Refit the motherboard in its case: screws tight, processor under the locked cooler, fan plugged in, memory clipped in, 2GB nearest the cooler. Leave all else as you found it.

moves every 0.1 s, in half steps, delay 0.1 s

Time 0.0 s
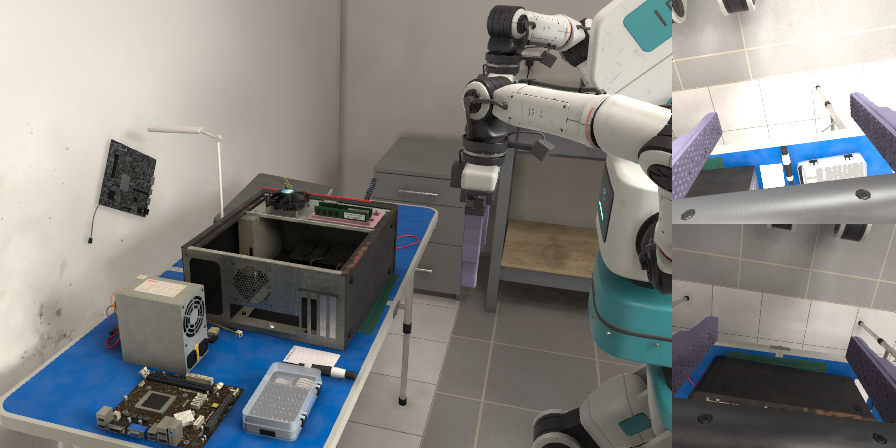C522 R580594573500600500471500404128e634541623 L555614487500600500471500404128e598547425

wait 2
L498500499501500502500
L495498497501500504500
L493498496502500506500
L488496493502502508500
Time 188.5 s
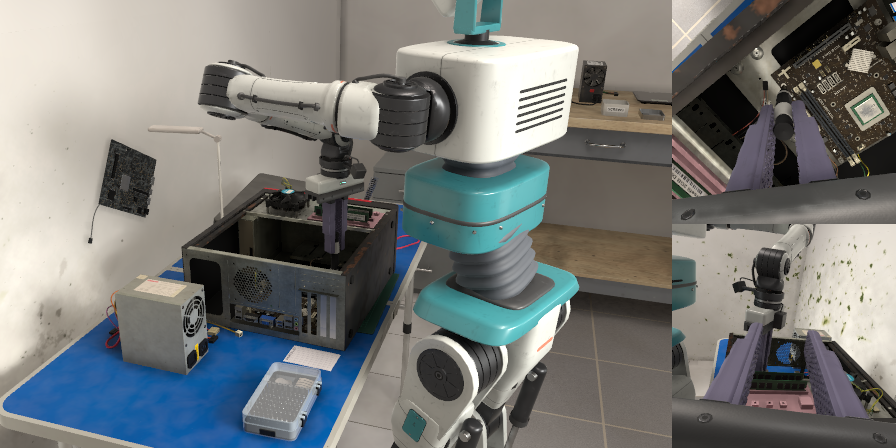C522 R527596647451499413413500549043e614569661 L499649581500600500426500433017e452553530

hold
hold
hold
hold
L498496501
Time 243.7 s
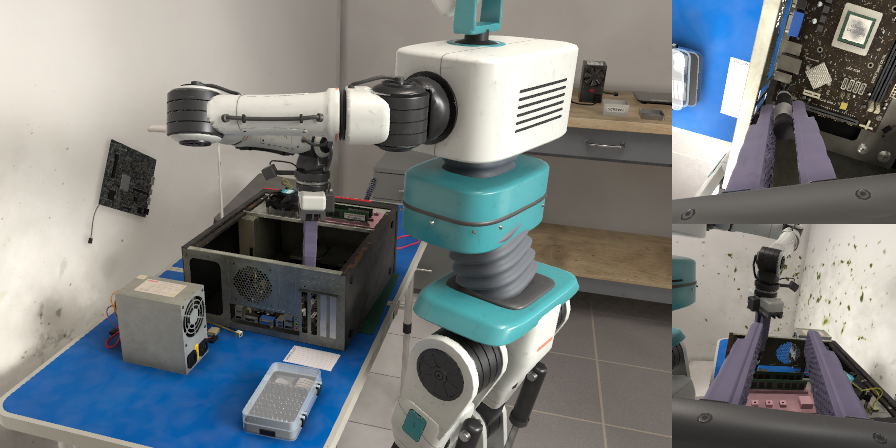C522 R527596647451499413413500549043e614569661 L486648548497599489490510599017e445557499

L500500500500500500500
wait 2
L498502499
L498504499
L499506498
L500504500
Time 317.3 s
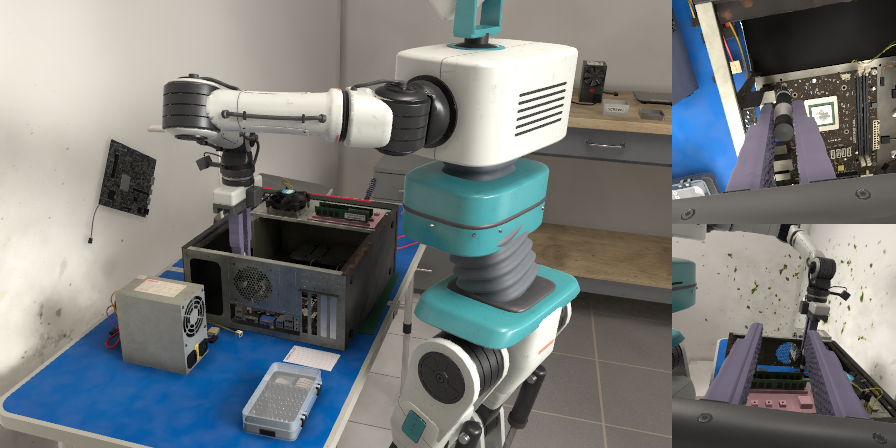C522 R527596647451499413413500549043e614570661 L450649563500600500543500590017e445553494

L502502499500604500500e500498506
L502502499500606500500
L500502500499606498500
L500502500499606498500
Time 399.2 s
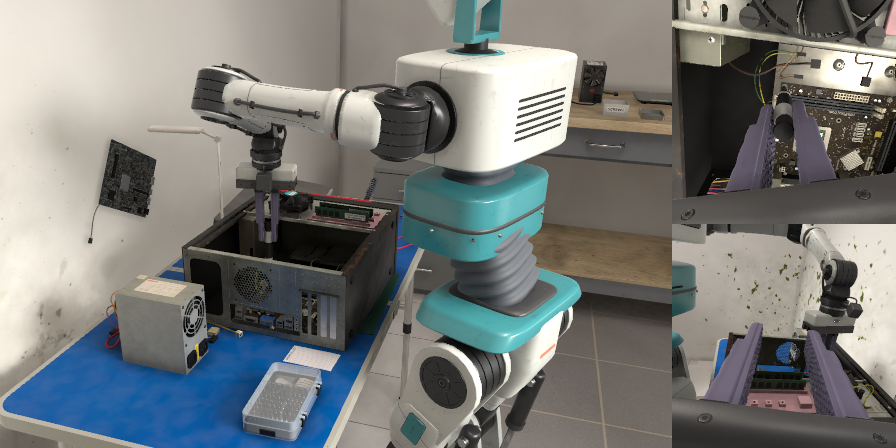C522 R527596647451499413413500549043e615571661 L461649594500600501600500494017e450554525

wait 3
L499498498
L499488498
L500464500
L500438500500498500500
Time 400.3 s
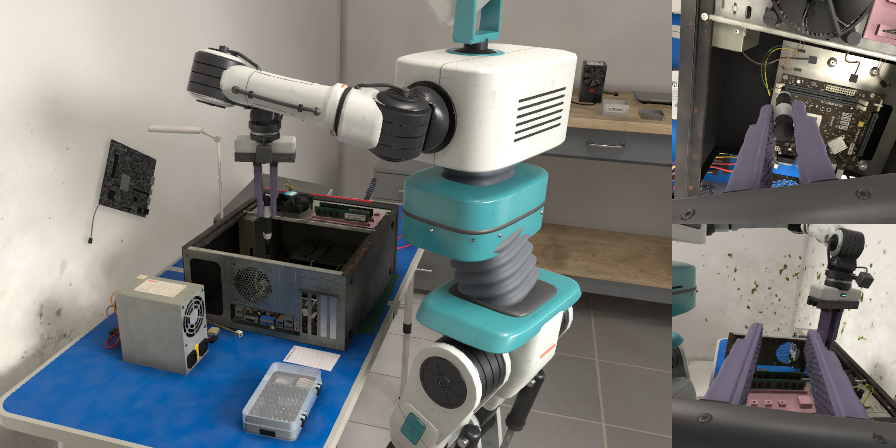C522 R527596647451499413413500549043e615571661 L461631593500600501600500505017e450545521

R484508482 L529394498499448498500
R468514464 L543400504499444498500e520440502
R457518455 L558412514498444501500e529440519
R454520451 L570424525498446501500e535448531
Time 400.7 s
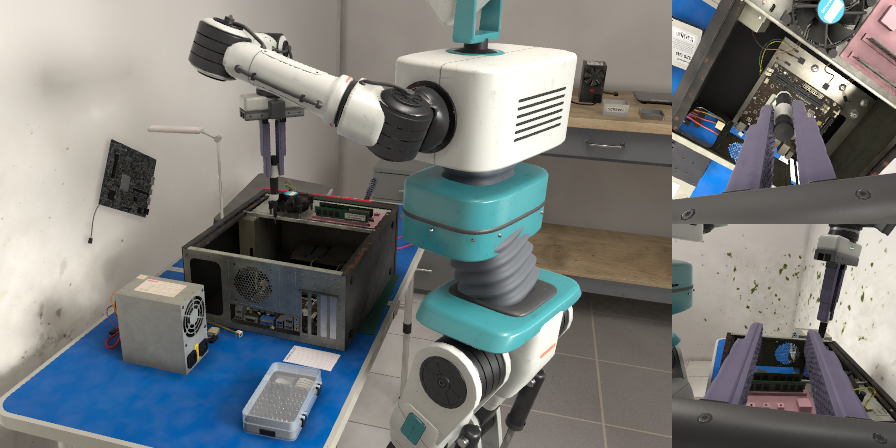C522 R523597643451499413413500549043e614572661 L467607593501600501590499544017e453532519

R453520449 L579452541500450500500e540462550
R453520447 L584478556500454500500e545474566
R453522447 L581494561500460500500e549484573
R454520451 L576498558502466499500e549488565
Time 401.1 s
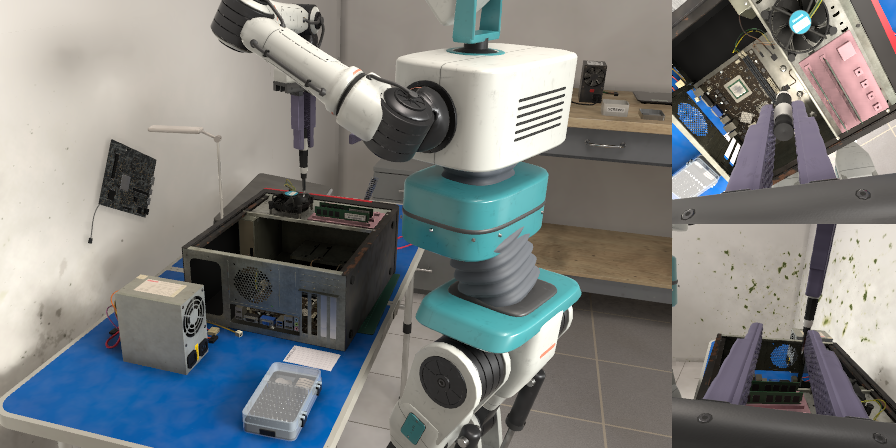C522 R513602631452499412412500548043e609574661 L484596602500600500567500574017e462523530

R460516458 L558500547501472498500
R469512468 L543498533502480499500
R484508482 L524500516502490499500
hold
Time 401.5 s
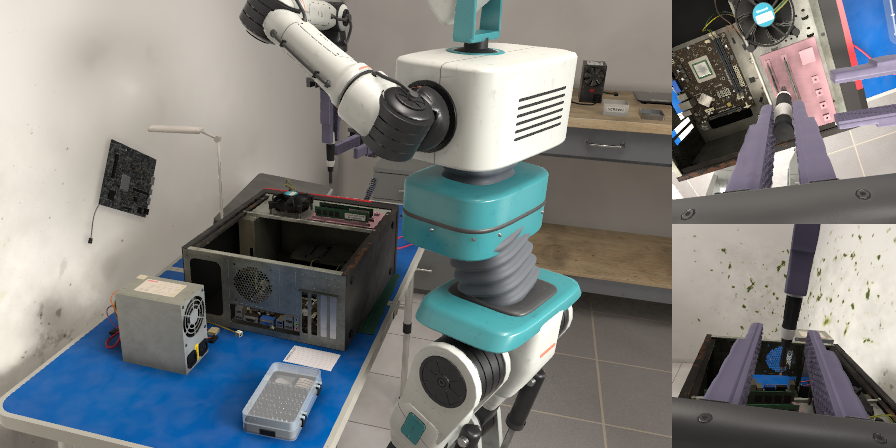C522 R504606622452499413413500548043e603577661 L497596612500600500549500587017e471521542

hold
hold
R487500477e491492497 Le499490502
R471498452
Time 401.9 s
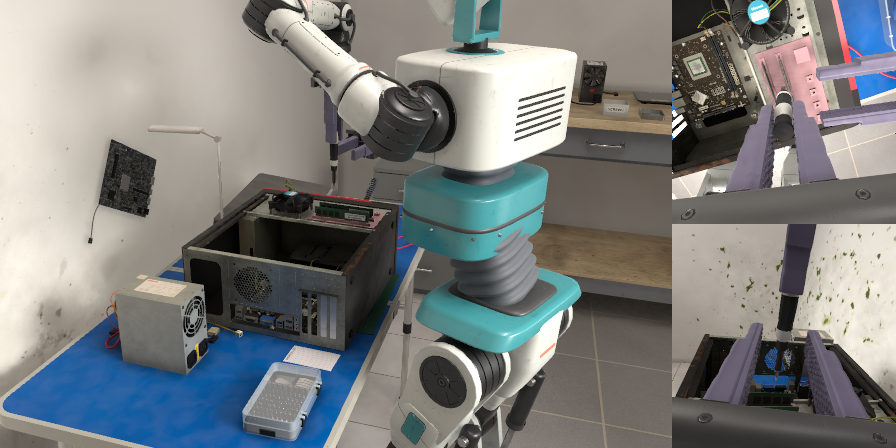C522 R504606621451499413413500549043e603578661 L498596612500600500548499587017e472521542

R469500445
R473502454
R484500476
R495500491
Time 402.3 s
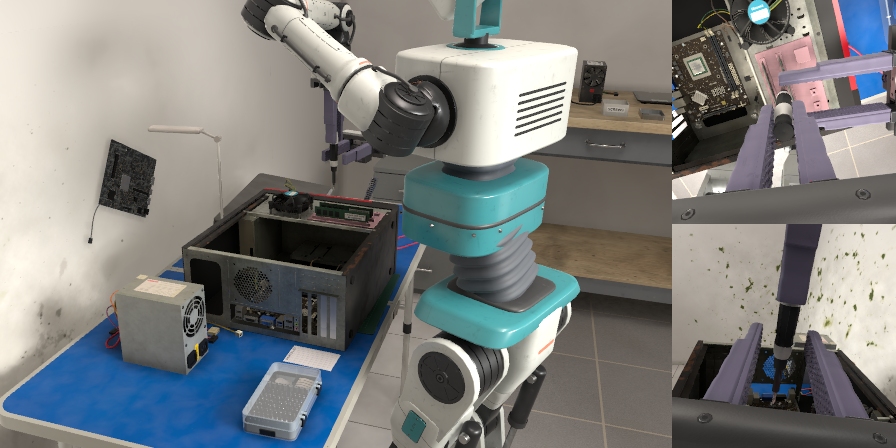C522 R497606611451499413413500549043e599578660 L498596612500600500549499587017e471520542

hold
hold
R500500500502500499460
R500500500502500499460
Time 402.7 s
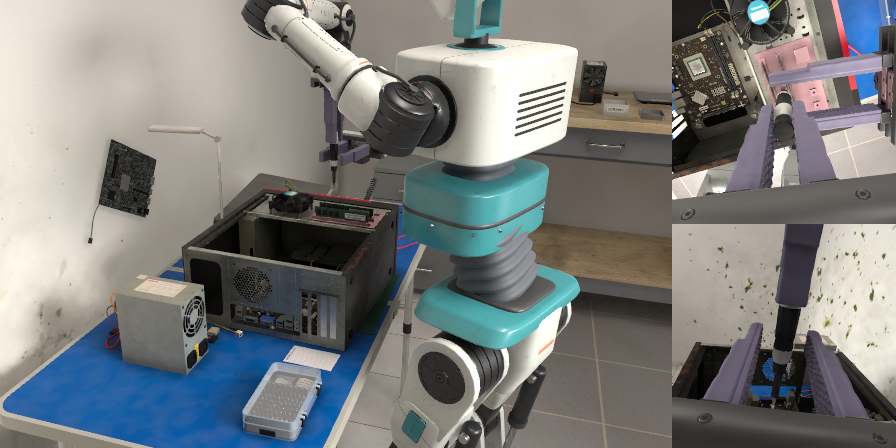C522 R497606610451500413413500549043e599578660 L498596612500600500549499587017e471520542

R500500500500500500460
R500500500500500500464
hold
hold
hold
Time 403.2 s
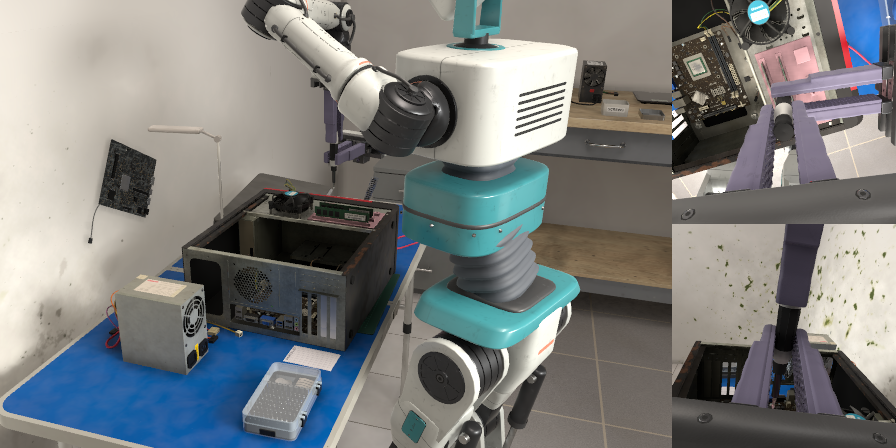C522 R497606610451500413413500549018e599578660 L498596612500600501549499587017e471520542

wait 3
L501500502498500501515
hold
L500500500500500500500
hold
hold
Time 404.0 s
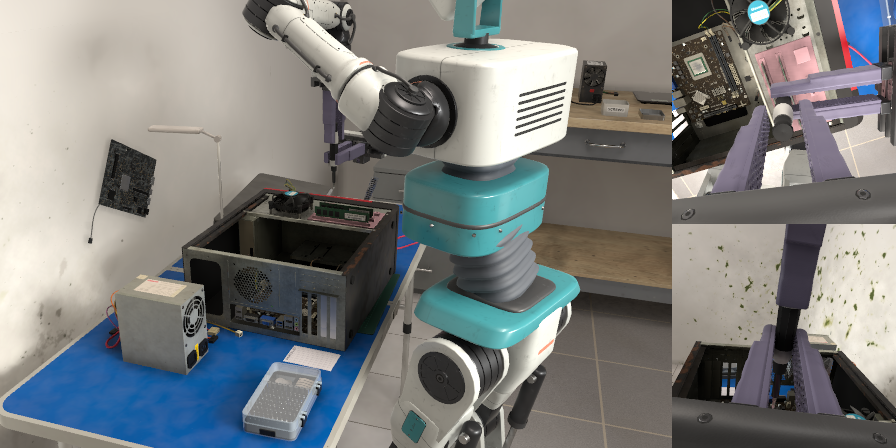C522 R497606610451500413413500549018e599578660 L498596613500600500549500587032e472520543

hold
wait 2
R500500500479500465500 L484502509
R500500500460500429500e493478504 L468502518498502501500
R500498500454500418500 L463508522
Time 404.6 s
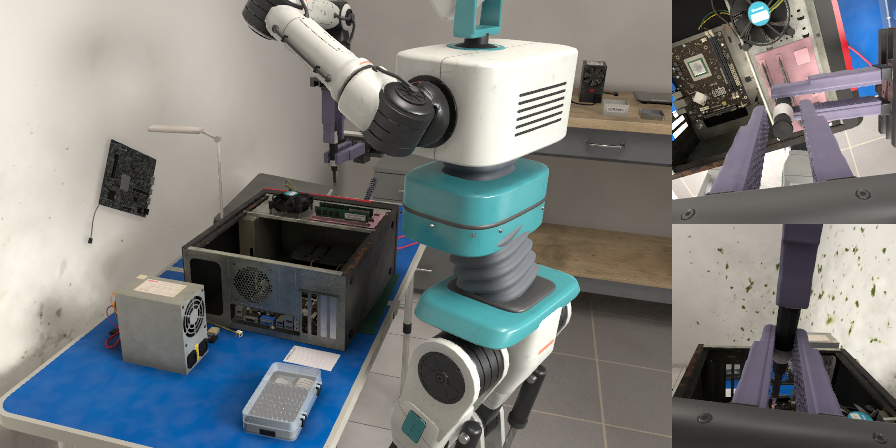C522 R497606610451500413413512548018e599577660 L497596613500600500549500587032e472521543

R500500500454500418500 L465516521
R500500500454500416500e491474505 L466524519
R501498502454500416500 L469530516
R500500500454500416500 L475536514
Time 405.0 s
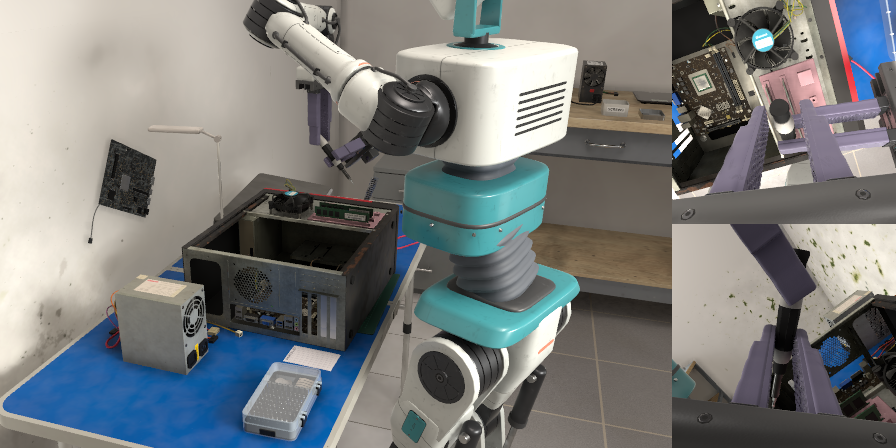C522 R497606610451500413443575532018e596572661 L489599618500600499549501587032e471525546

R499500498454500416500e486476502 L481542512
R500498500454500418500 L489548505
R500500500456500423500 L494546502
R500500500473500452500e492484500 L498528501
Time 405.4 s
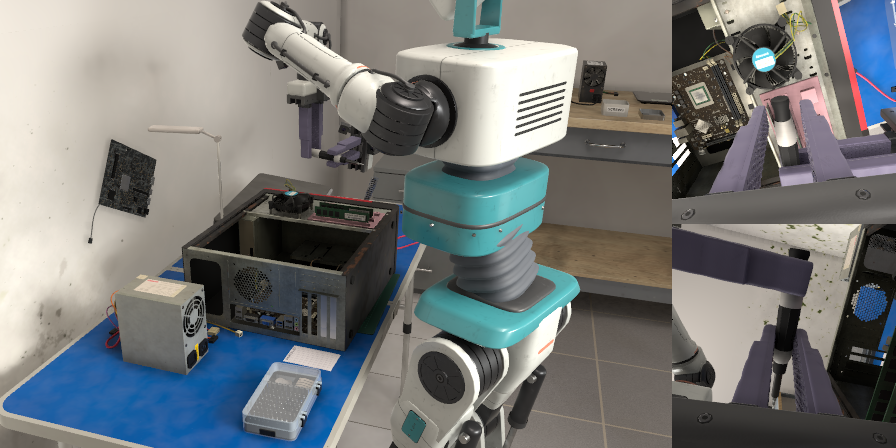C522 R497606610451500413501600499018e594567662 L485608620500600499549501587032e470530548

R500500500491500484500
R500500500
hold
hold
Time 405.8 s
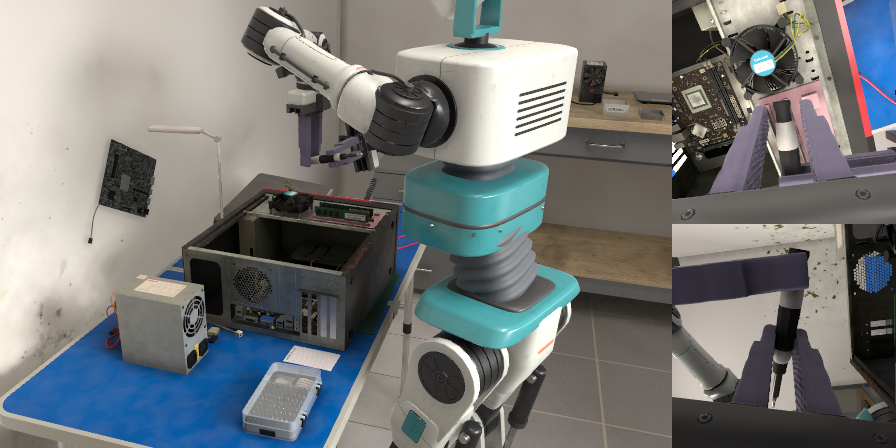C522 R497606610451500413523597487018e592565662 L485612620500600499549501587032e470532548

hold
L500500500500500500468
hold
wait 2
L502500499
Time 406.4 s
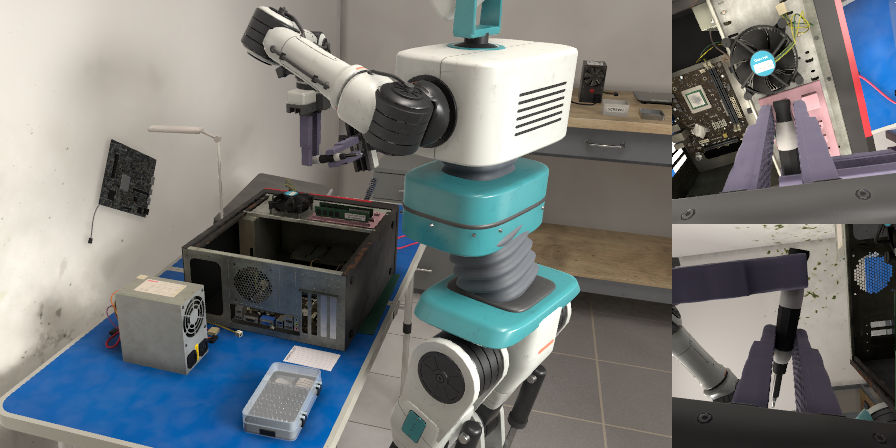C522 R497606610451500413522597487018e592565662 L484612620500600499549501587017e470532548

hold
hold
hold
R500500500500500500525
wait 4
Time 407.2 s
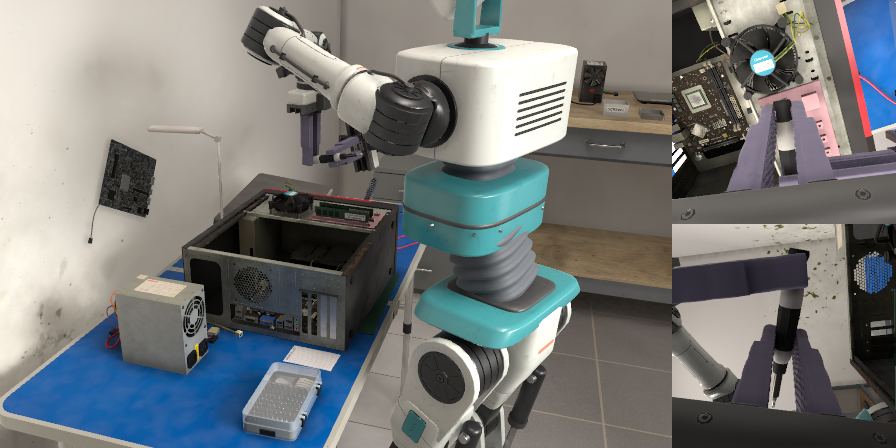C522 R497606610451500413522597487019e593565662 L485612620500600499549501587016e470532548

hold
hold
hold
R515500529
R533498559
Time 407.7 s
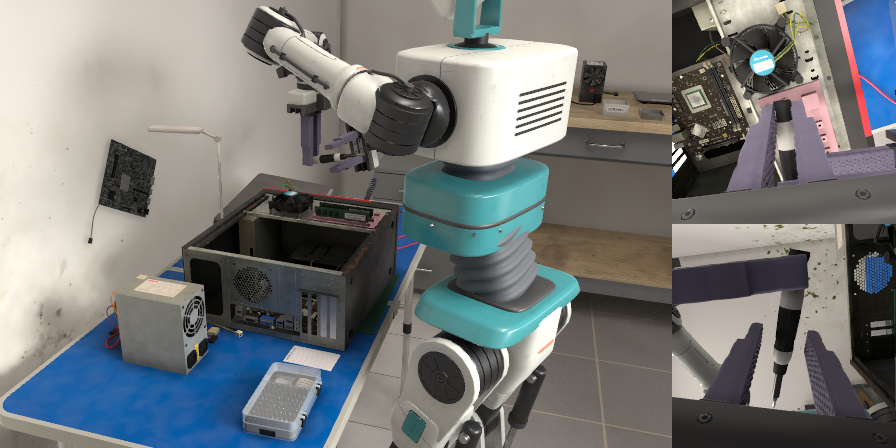C522 R497606610451500413522597487043e593565662 L485612620500600499549501587016e470532548

R546490576504500505500
R550478575509500516500e533484505 L499500496500504500500
R543472558522500537500 L490502474502526499500
R532472536533500559500 L481504451504552501500
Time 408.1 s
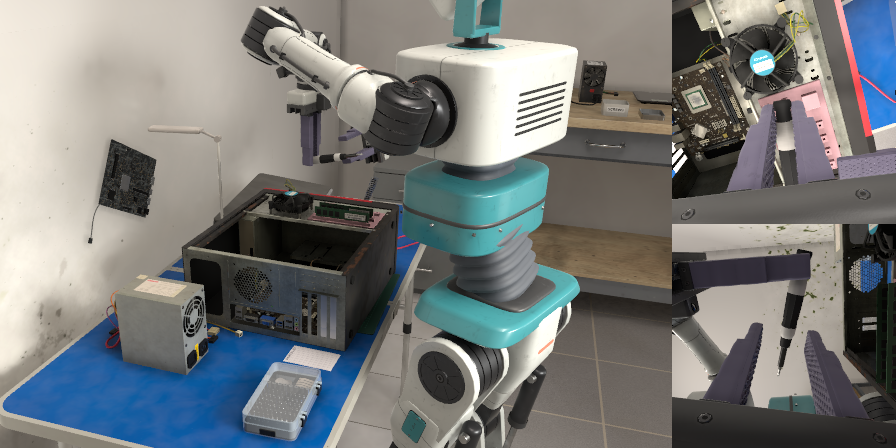C522 R506603625451500413517598490043e599563662 L485612620500600499550501586016e470532548

R528468529537500568500 L478506440506564500500
R530462531537498568500 L478506436506568500500
R533458532537498568500 L478506434506570500500
R533456532538500570500e535488498 L478506434505570503500
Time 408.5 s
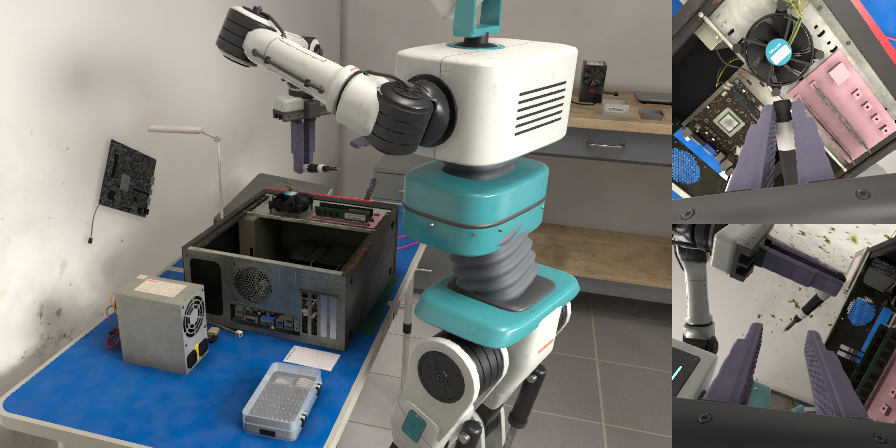C522 R513596633451500413470594517043e607563663 L480613608499600504583498556016e459531534

R535456531538500570500 L480508433505568503500
R535456531538500570500 L480508433504568501500
R533458532539500568500 L478508436504570501500
R530458531537500568500 L480508435504570501500e479518423
